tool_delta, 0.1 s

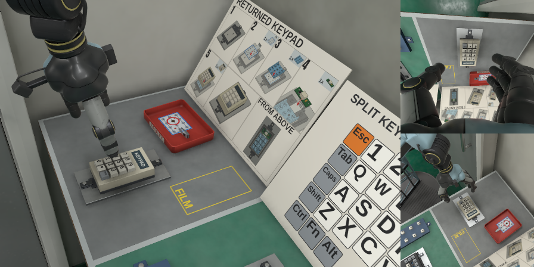R -166 484 606, 13 98 17, -46 -9 88, 103, tips 0 -64 176, 30 62 178, 0 62 178, -30 62 178. Camera 661, 3 64 77, 100 -5 0

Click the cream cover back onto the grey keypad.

done
